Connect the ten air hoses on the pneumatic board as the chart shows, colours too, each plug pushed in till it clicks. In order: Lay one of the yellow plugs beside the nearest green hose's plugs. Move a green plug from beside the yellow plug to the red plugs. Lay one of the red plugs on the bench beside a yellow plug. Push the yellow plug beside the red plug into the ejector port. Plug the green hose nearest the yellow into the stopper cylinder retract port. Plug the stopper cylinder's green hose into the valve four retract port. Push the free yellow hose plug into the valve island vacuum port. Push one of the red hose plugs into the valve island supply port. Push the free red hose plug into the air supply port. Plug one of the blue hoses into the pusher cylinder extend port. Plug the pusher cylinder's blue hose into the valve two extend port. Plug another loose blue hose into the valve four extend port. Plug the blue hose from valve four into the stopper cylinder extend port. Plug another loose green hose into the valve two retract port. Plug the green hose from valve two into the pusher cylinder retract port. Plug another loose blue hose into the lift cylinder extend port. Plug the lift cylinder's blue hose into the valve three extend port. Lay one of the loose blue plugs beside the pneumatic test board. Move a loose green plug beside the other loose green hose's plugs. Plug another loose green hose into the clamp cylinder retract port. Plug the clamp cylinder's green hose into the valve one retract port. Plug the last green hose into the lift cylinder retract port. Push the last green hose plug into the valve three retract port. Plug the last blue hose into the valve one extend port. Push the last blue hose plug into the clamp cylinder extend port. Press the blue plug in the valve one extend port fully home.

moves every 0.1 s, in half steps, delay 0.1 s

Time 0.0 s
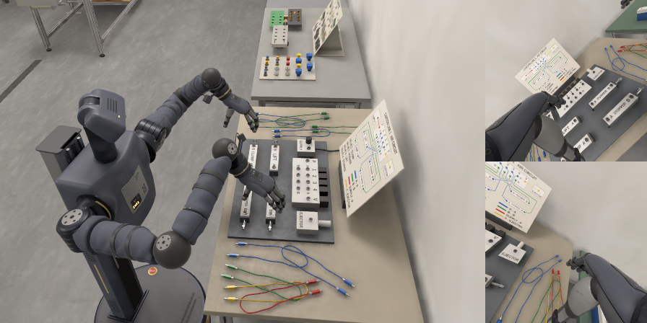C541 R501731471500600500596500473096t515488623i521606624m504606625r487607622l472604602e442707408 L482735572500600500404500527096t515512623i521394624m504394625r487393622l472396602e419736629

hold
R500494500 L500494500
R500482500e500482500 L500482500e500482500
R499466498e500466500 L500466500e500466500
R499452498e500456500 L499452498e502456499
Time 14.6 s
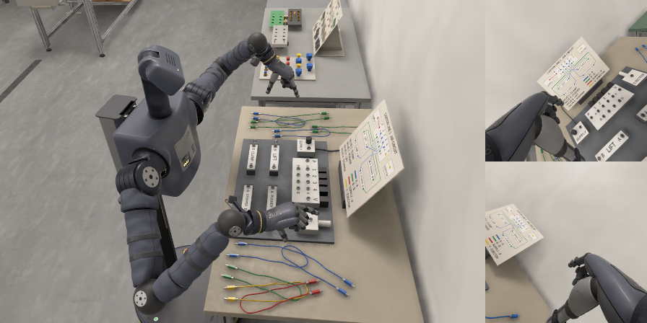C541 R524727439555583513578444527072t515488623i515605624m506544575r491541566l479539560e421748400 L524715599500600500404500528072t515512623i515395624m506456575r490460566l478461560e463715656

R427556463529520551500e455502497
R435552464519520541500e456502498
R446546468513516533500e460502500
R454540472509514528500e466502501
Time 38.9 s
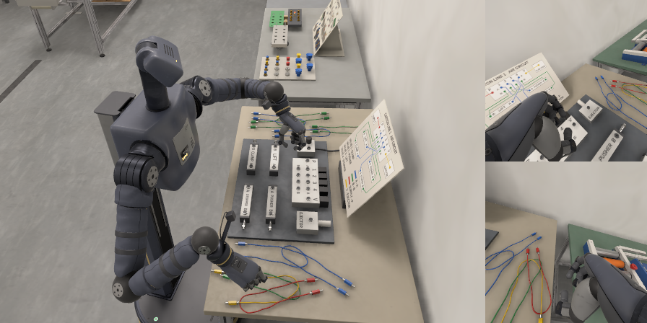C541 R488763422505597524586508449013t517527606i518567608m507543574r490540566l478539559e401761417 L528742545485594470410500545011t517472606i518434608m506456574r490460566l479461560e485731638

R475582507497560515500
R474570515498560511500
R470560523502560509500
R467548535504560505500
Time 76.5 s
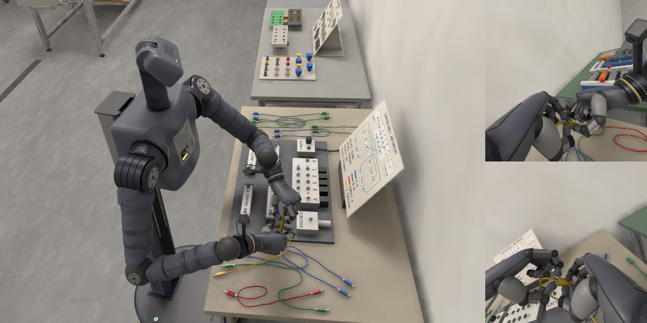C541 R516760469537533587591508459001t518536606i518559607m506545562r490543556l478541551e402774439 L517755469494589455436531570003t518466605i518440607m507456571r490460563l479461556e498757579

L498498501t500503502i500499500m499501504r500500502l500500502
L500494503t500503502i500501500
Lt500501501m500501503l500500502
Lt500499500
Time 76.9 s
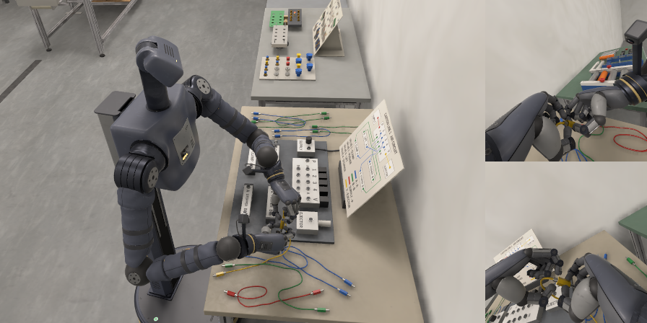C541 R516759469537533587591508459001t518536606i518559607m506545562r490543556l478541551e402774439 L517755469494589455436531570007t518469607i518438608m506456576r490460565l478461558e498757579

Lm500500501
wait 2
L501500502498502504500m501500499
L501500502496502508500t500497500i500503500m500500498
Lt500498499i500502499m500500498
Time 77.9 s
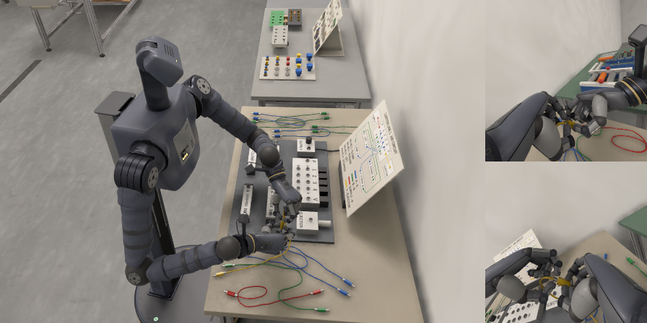C541 R516760469537533587591508459001t518536606i518559607m506545562r490543556l478541551e402774439 L517755469491588454435530570002t518465606i518441608m506457574r490459566l478461560e498757580

Lt500500501i500500501
L499502498t500499499i500502499l501500499
L498506497t501496498i501504498m500500497r500500497l501500497
Lt500494497i501506497
Li501505498m500500497r500500497l501500497
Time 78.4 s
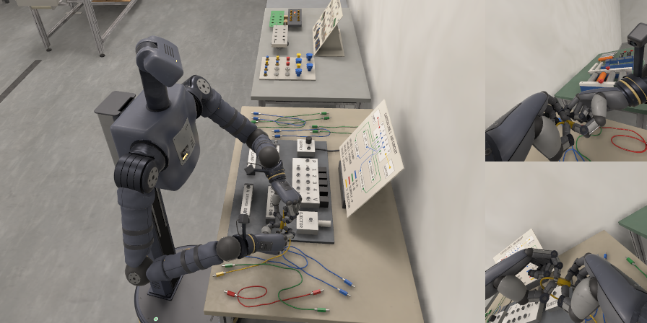C541 R516760469537533587591508459001t518536606i518559607m506545562r490543556l478541551e402774439 L517755469491588454435530570000t518463605i519443606m506457572r491459564l479461558e498757580

L500502500t500495498m500500497r499500497l501500498
Lm500500497l500500498
Li501505499m500500497r500500497l500500498
Li501505498m500500497l500500498
Lt501495498m500500497r500499497l500499498
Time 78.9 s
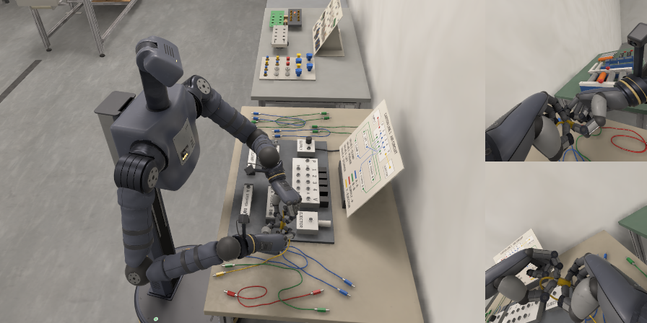C541 R516760469537533587591508459001t518536606i518559607m506545562r490543556l478541551e402774439 L517755469491588454435530570000t518463605i519444606m506456569r490460560l479461555e498757580

L500502500
Li500505498m500500497l500499498
Lm500500497r500499498
hold
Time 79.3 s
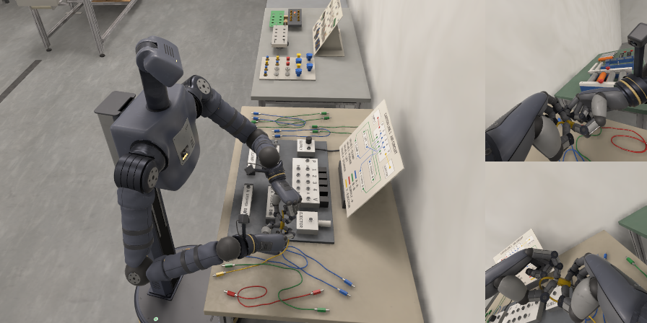C541 R516760469537533587591508459001t518536606i518559607m506545562r490543556l478541551e402774439 L517755469491588454435530570000t518463605i519444607m506456566r490459557l478459552e498757580

Lt500494497m500499498r500499499l500499499
hold
Rt501505497i501496498
Rt500501500i500499500
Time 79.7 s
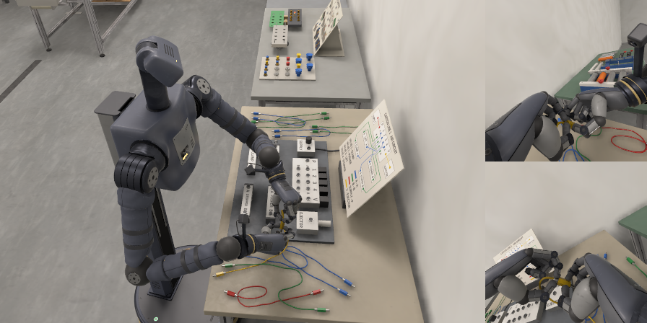C541 R516760469537533587591508459001t518536606i518560607m506545562r490543556l478541551e402774439 L517755469491588454435530570000t518463605i519444607m506455564r490458556l478458551e498757580

Rt500499500i500501500
Rt500497501i500502500
Rt501496500i500503499
Rt500495500i499504500m500499502r500499501l500499501 Lt500496498i500504498m500500499r499499500
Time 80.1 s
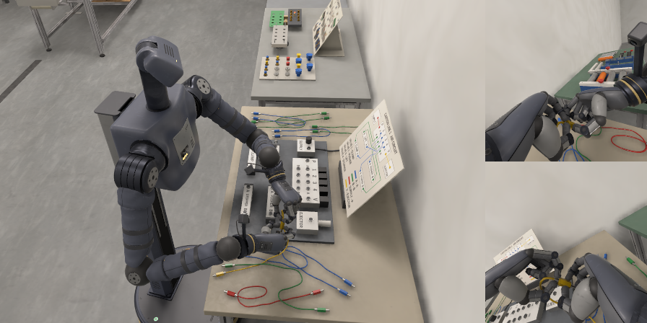C541 R516759469537533587591508459004t518534607i518561608m506545562r490543556l478541551e402774439 L517756469491588454435530570000t518463606i519444607m506455564r490458556l478458551e498757580

Rm500498506r500499502l501498503 Lt500498499i500502499
Rm500498507r500498506l501498505 Lm500501501r500500501l501500501
Rt500498500m500499507r500499504l500499503 Lm500501502r500500502l501501502
Rm500500506l500500502
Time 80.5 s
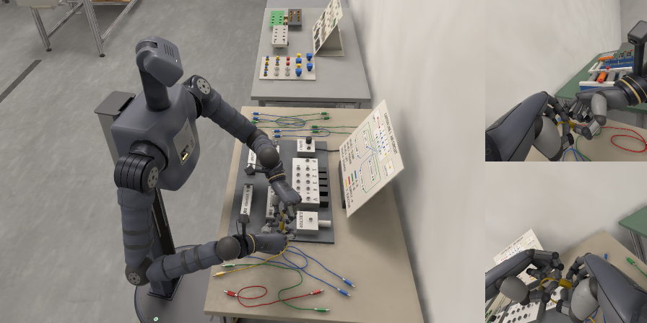C541 R516759469537533587591508459009t518530607i517565608m506543568r490541559l479540554e402774439 L517756469491588454435530570000t518463606i519444607m506455563r490457556l478458551e498758580

R498498497t500498500i500501500r500500502l500500502
R493494485t499499500 Lt500497499
R486488465r500500502 Li500503499
R474480439498500501500m500500501r500500502l501500502
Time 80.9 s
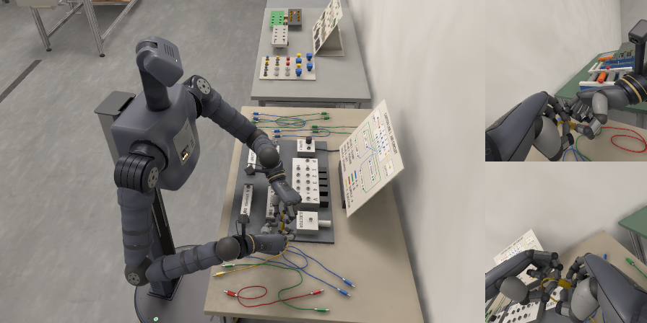C541 R516759468537533587591508459012t518528607i517566608m506543573r490541562l478539557e402774438 L517756469491588454435530570000t518463606i519444607m506456564r490457558l479459553e498758580

R467490437492500509500r500500502 L504500505502500499500
R469526469478502524500r500500502 L515500519506500498500
R473558501468504537500r500500502l500500501 L530500540512500499500
R476570518461506542500 L547504562517500499500
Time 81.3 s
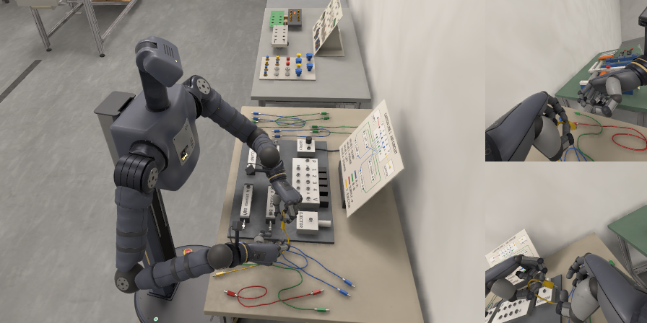C541 R510760457534543584590512457012t517528607i517566608m506543574r490541565l479539559e397769429 L518756470492589456435529571000t518463606i519444608m506456565r490457558l479459553e499757581

R476570521460508543500 L561506577519500498500
R469564519461514542500 L569506584523500497500
R459554516462520539500 L571506587525502496500
R445544514461526535500 L569508588525502496500
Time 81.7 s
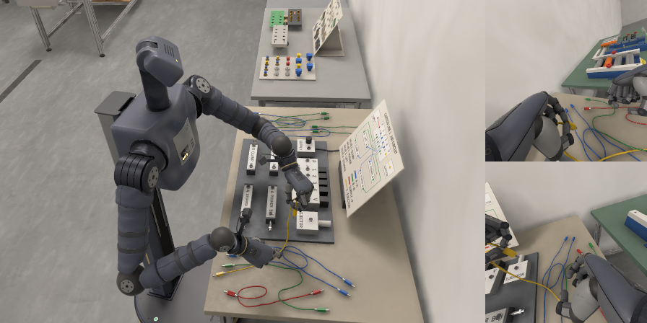C541 R503776460521573565580526446012t517528607i517566608m506543574r490541566l479539559e400768426 L530757486493595469436519574000t518463606i519444608m506456565r490457558l479459553e504750591

R434534515462534529500 L565522582525502496500
R419530516463540521500 L552552566519502495500
R408528517465542514500 L535580546513502498500
R401528518466544511500 L518590524t500496498i501504498r500500499l500499499
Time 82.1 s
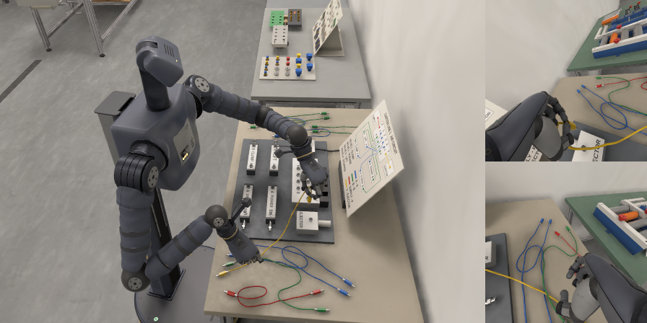C541 R491784462516590541561524424012t517528607i517566608m506543574r490541566l479539559e400771432 L543761502495599484437509577000t518463606i519444608m506456565r490457558l479459553e505744601

R408534517468540507500e441516568 L508582511503500498500m500499499
R425552514472534506500e424512588 L502564503t500495498i501505498r500500498
R446562511480524507500e422502592 L500540500m500499498l500500499
R469558509489512506500e440496570 L498518501500500500500r500499499
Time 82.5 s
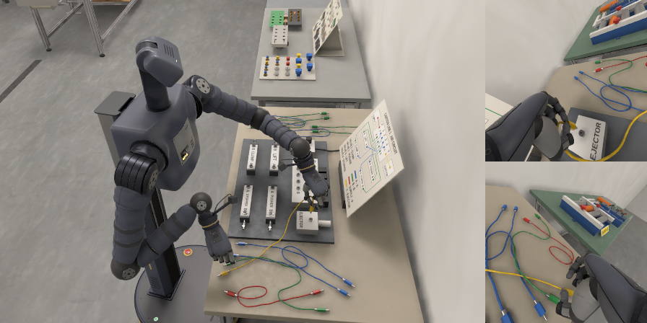C541 R470793464518598510530504405012t517528607i517566608m506543574r490541566l479539559e387774447 L547781508496599489438506578000t518463606i519444608m506455564r490458557l478458552e501748604

R487542502e464496542 Lt500494497i501505497
R496522501500502500500 L502500499
Li501506497
R500500500500500500500
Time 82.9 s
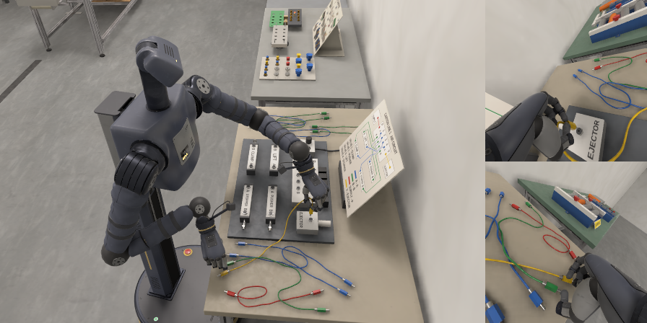C541 R466802464517599504524500403012t517528607i517566608m506543574r490541566l479539559e378773457 L547783508496599489438506578000t518463606i519444608m506455563r490457556l478458551e500749604

hold
Lt500493497
hold
hold
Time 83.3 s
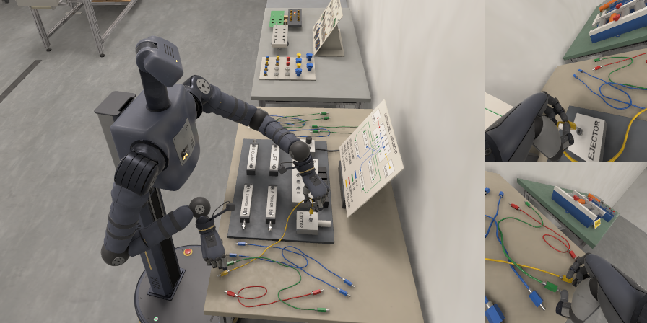C541 R466802464517599504524500403012t517528607i517566608m506543574r490541566l479539559e378773457 L547783508496599489438506578000t518463606i519444608m506455563r490457556l478458551e500749604

R504502502500492500500 L496512498512498489500i501507496
R508504504500484500500 L495522496520498477500t501493496
R514508505500478500500 L496520495514500482500
R516512505500474500500 L498516497505500494500
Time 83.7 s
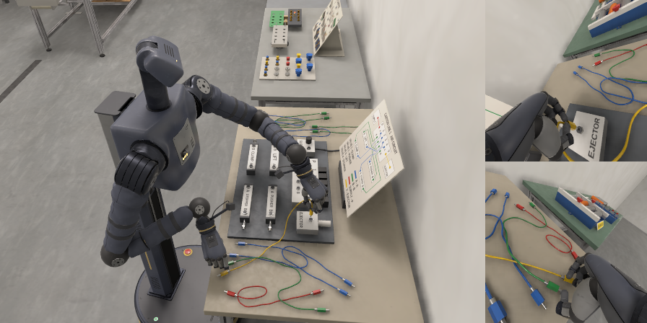C541 R467802465516599505530500405012t517528607i517566608m506543574r490541566l479539559e378773455 L547786508504600497438505578000t518463606i519444608m506455563r490457556l478458551e500750602

R513518508500474500500 L498514501
R509522506500480500500 L501510502
R504524502 L501510502e501496502
R501526502 L498510501
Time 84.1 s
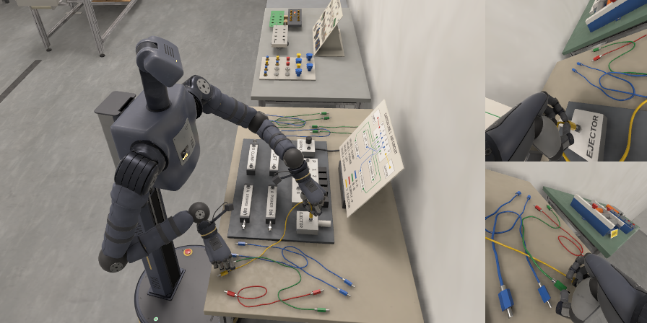C541 R469805466515599507545500411012t517528607i517566608m506543574r490541566l479539559e378772450 L547788508507600499438505578000t518463606i519444608m506455563r490457556l478458551e499751602

R500520500 L498512501
R500510500 L498516501
R500504500
hold
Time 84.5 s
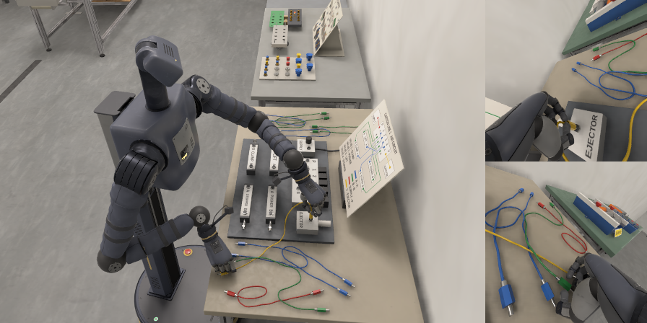C541 R470810466515599508547500412012t517528607i517566608m506543574r490541566l479539559e378771449 L547789507507600498438506578000t518463606i519444607m506455562r490457556l478458551e499751602

hold
Ri500501500r500499500
hold
hold
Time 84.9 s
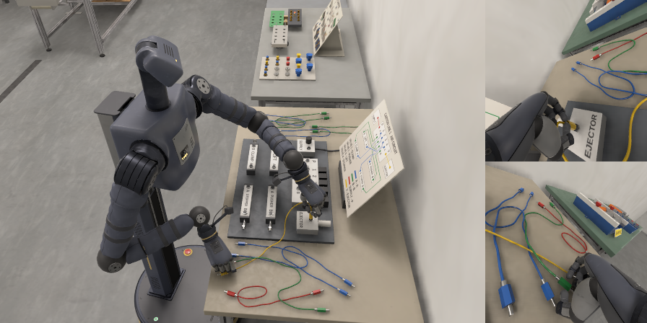C541 R470810466515599508547500412012t517528607i517566608m506543574r490540566l479539559e378771449 L547790508507600498438506578000t518463606i519444607m506455562r490457556l478458551e499751602

hold
Rt500505499i500495500 L498514501t500491496i501508496
L500522503
Ri500495500 L498526504i502508496
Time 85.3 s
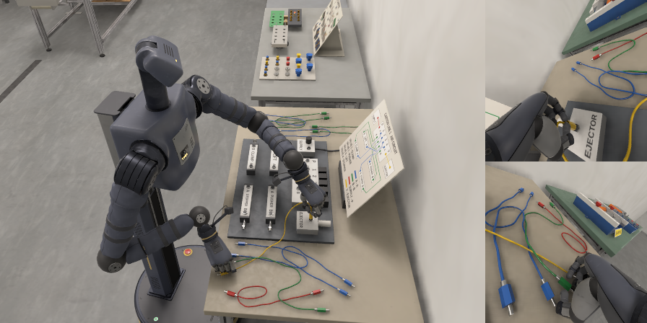C541 R470810466515599508547500412011t517529607i518566608m506543574r490540566l479539559e378771449 L547790507508600498438506578000t518463606i519444607m506455562r490457556l478458551e499751602

Ri501495500 L498532504
Ri501495500 L501536504
Rt501501500i501495500 L501536504
Rt501500500i500498499
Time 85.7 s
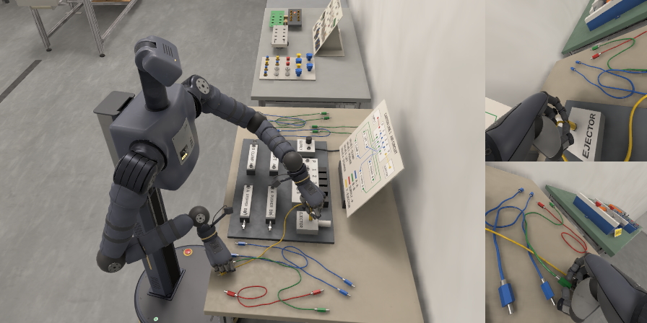C541 R469810466515599508547500412004t517532606i518560608m506543574r490540566l479539559e378771449 L547792507508600498438507578000t518463605i520444607m506454562r490457556l478458551e498752602

Rt501504499i501496498m500500498r500501498l500500499 L499530506
Ri500496498m500500497l500500498
Rm500500497r500500497l501500497
Rm500500497r500500497 L498530504
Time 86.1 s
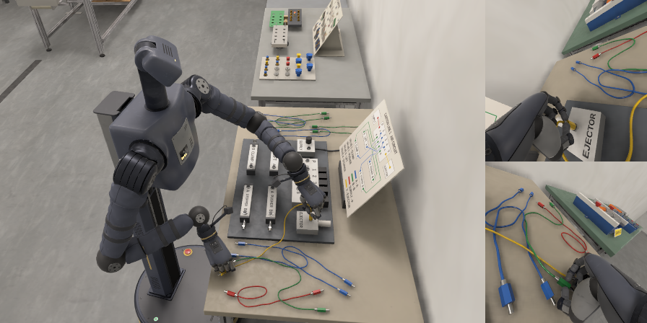C541 R469810466515598508547500412003t518533606i519558607m506543573r490541564l478539558e378771449 L547792508508600497438507578000t518462605i520444607m506454562r490457556l478458551e498752602

Ri501496499l500501498 L497530502
R504496499m500500498r500501498
R504486499t500504498 L498528501
R504474499e505502494 L498520501
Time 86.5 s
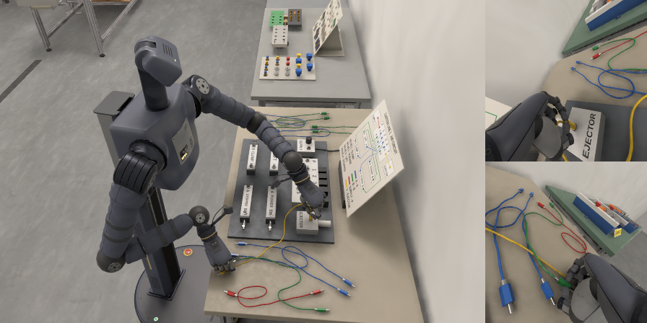C541 R469810467515599508547500412002t518533606i519557608m507543570r490541561l478540556e378771449 L547792508508600497438507578000t518462605i520444607m506454562r490457556l478458551e498752602

R503466498500498500500t500505498i500495498m500500499l501500499 L498512501
R503464498 L498504501
R502466499t501506497i501493496m500501498r500501498l500501498 L500498500
R501478502t501508497m500501498 L500498500
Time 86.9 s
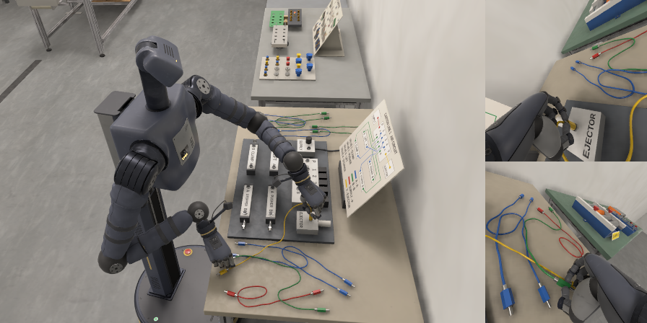C541 R469803466515599508548500412001t517534606i518557608m507543568r490541561l479540555e379772449 L547792508507600498438506578000t518462606i520444607m506454562r490457556l478458551e499752602

R500490500
Rt501508496i502492496m500500497r500501498l500500498
Rt500505497i501495497r499501497l500501498
R500500500i501495498
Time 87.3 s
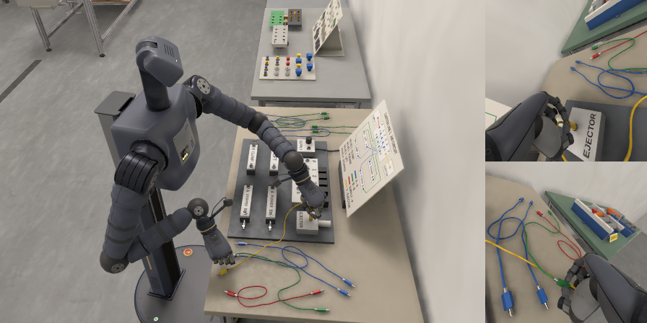C541 R470800466515599508548500412002t518534607i518557608m507544566r490542559l478541553e380772449 L547792508507600499438505578000t518462606i520444608m506454563r490457556l478458551e499752602

Rt500504498r500500499
hold
Rr500500501l501499501 Lt501491495
hold
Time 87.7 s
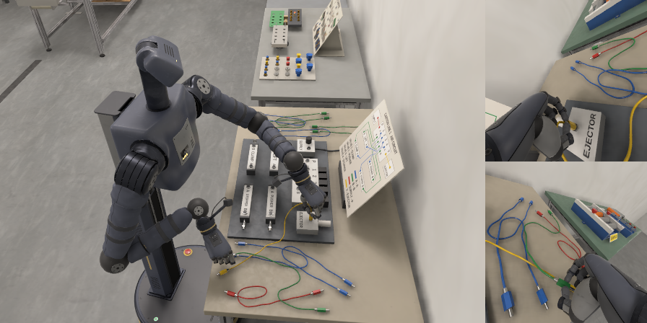C541 R470800466515599508548500412002t517534606i519557609m507544564r490543557l478542551e380772449 L547792508507600499438505578000t518462606i520444608m506454563r490457556l478458551e499752602

hold
R500496500
R504478499502498499500 Lt500493496i500506496m500501501r500501501l500500501
R516460495506496498500 L498498501t500497498i499503498m500501505r500502503l500500503
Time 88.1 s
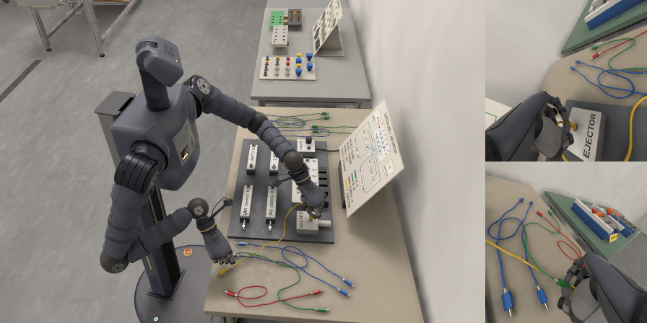C541 R470799466515598508548500412002t517534606i519557609m507544564r490543558l478541552e380772449 L547792508507600499438505578000t518462606i520444608m506454563r490457556l478458551e499752602

R545456486517486492500e535506473 L498494501t499510500i498491500m500502509r500501505l501502506
R573460477526476488500e545500450 L500492500t499508501i499496500m500500508r500502508l501502506
R591478471533470485500t501505498e545494440 L502488499t499512501i498488500m500499506r500501506
R601494468538470484500t501506497i501494496r500500499l500501499e544488439 L500486497t499514501i498484500m500500505r500502503l501501503
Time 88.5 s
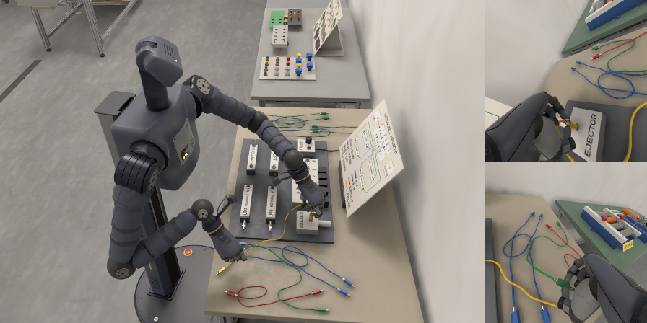C541 R481790464519595524559508420002t517534606i519557609m507544564r490543558l478541552e387773444 L547790508507600499438505578007t517470607i518439608m506456570r490459563l478460557e499751602

R607492469543470480500t501507497i501493496m500501499e544484442 L500480500t498516507i497478510m500500505r500500502l500500502
R604482471547472476500e543482447 L500472500t498517514i498481516l500500501
R590464479548478471500t501508496i501492495r500500499e534486459 L501468502t499515514m500500501
R576448487546482465500t501509496i502491495 L500464500i500496505m500500499
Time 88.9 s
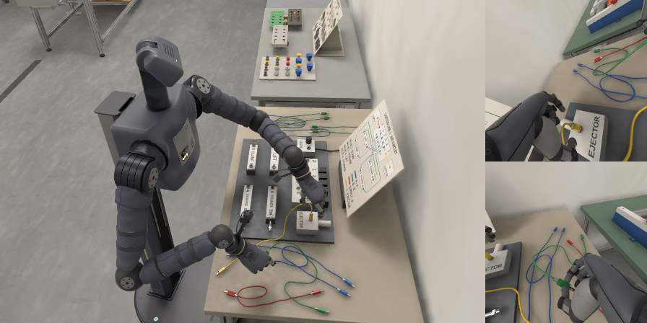C541 R501788460522582553575521437002t517534606i519557608m507545563r490543557l478542551e397770432 L547786508507600499438505578036t515486615i515415619m506456575r490460566l478461560e500750602

R556432505543484460500 L498458501i500499501
R539422521537484457500 L500456500
R521422531532484456500 L500452500
R513430533527486459500 L495448496498500501500
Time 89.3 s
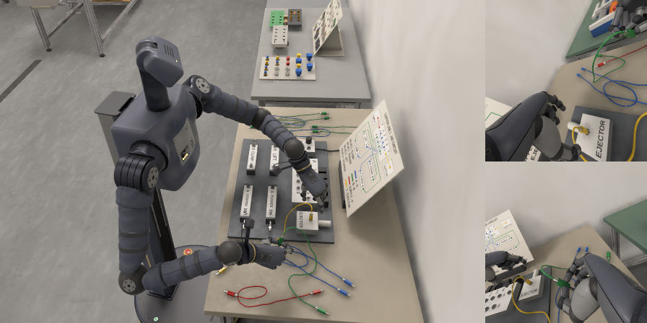C541 R515770463533549581589512456002t518534607i519557608m507545563r490543556l478542551e401769428 L547776508507600499438505578048t515496623i515411624m506456574r490460566l478461560e503747602

R506446528520490470500 L481438475490500507500
R504462522514492479500 L458434449480500513500
R501480512509494488500t501508496i500492495 L446440433472500516500
Rt501505498i500495497m500500499r500501499 L442452426471500517500t500498498i500503495
